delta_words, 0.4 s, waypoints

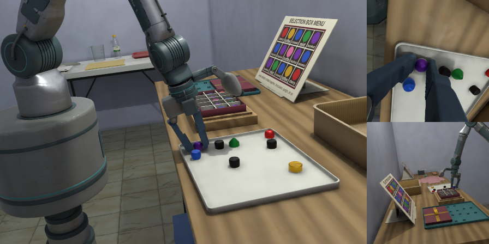R 10 354 818, 23 97 3, 96 -23 13, 25. Base. Camera 376, -4 33 94, 99 11 0

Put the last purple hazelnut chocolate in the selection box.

R up 57 away 13 close 4 B500500500
